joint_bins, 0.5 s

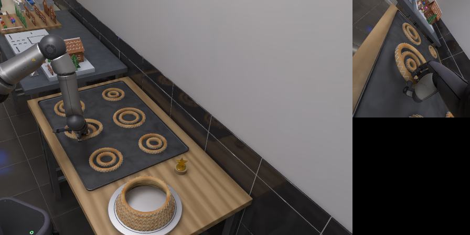R joints 143 38 -56 124 -92 50 8, 259 -386 43, 0 -1 -100, 92 40 0, 2, tips 14 31 89, 14 54 92, 6 37 54, -8 34 49. Torso joints 773. Base. Camera -652 -1095 1022, 77 23 -60, 35 -93 9

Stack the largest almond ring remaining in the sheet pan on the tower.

141 115 71 106 117 155 199 0 128 128 128 129 128 128 128 128 128 128 130 126 128 128 128 128
